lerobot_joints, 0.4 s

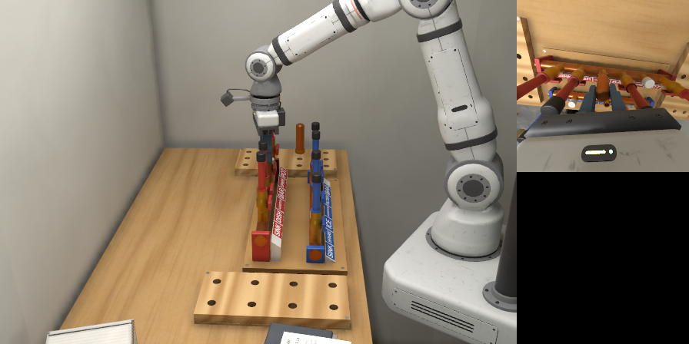R joints -17 14 108 0 57 -27, 507 137 190, 0 0 -100, 70 -71 0, 24. Torso joints 473. Base. Camera -246 1136 749, 55 -71 -43, -80 -61 -2
{"j1.pos": -17.1, "j2.pos": 14.4, "j3.pos": 108.3, "j4.pos": 0.0, "j5.pos": 57.4, "j6.pos": -27.5, "grip.pos": 22, "t1.pos": 472.9, "forward.pos": 0.0, "left.pos": 0.0, "turn_left.pos": 0.0}

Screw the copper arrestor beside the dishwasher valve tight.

{"j1.pos": -17.1, "j2.pos": 14.5, "j3.pos": 108.3, "j4.pos": 0.0, "j5.pos": 57.2, "j6.pos": 25.4, "grip.pos": 0, "t1.pos": 472.8, "forward.pos": -0.1, "left.pos": 0.0, "turn_left.pos": 0.0}
